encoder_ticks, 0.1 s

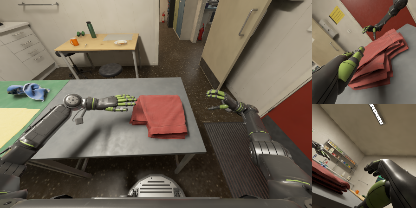R joints 38 36 -6 36 134 -99 -99, 525 -320 871, 29 87 -40, 13 38 92, 96, tips 15 -11 123, 21 104 124, 4 105 125, -13 105 122, -28 103 103. L joints 27 54 -28 100 111 -58 -61, 456 187 862, 14 -43 -89, -26 85 -46, 28, tips 56 -103 75, 26 -140 101, 4 -153 102, -17 -145 98, -40 -123 85. Torso joints 361. Base. Head 0 48. Camera 101 0 1328, 67 0 -74, 0 -100 0
2481,2454,1975,2458,3576,924,920,96,15,-11,123,21,104,124,4,105,125,-13,105,122,-28,103,103,2355,2665,1730,3188,3316,1387,1359,28,56,-103,75,26,-140,101,4,-153,102,-17,-145,98,-40,-123,85,361,0,0,2048,2048,2593

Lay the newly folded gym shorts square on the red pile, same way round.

2481,2454,1975,2457,3576,924,920,96,15,-11,124,21,104,124,4,105,125,-13,105,121,-28,103,103,2401,2623,1673,3185,3253,1370,1395,29,56,-103,75,27,-143,97,4,-153,102,-17,-144,98,-40,-123,85,361,0,0,2048,2048,2593
